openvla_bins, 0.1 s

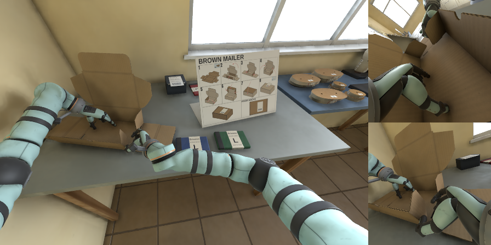R -215 75 509, -89 29 36, 6 -71 70, 24, tips 16 14 90, 13 64 91, 5 36 63. L -363 14 600, 1 64 77, -99 13 -10, 52, tips 18 5 103, 14 -82 106, 5 -37 62. Base. Head -3 30. Camera 453, 1 -71 -71

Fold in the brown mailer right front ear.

128 128 128 128 128 128 77 127 129 129 128 128 128 128 128 128 128 128 128 128 128 128 177 128 128 128 128 127 127 128 128 128 128 128 128 128 128
